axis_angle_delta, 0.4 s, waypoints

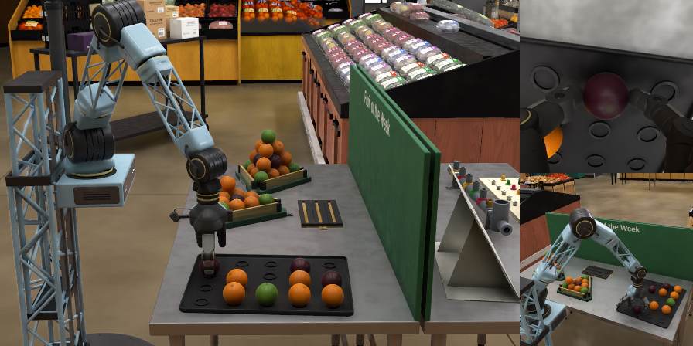R 445 -461 42, 0 0 -100, 4 100 0, 51, tips 0 -39 176, 30 121 160, 0 36 178, -30 121 160. Base. Camera 487 -2325 845, 5 96 -28, 100 -5 -1

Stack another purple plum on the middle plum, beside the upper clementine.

position: 0.0 0.2 1.5; gripper: 3.4; thumb: 0.0 0.7 -0.1; index: 0.0 -1.3 0.9; middle: 0.0 -1.0 -0.2; ring: 0.0 -1.3 0.9
base: 0.0 0.0 0.0
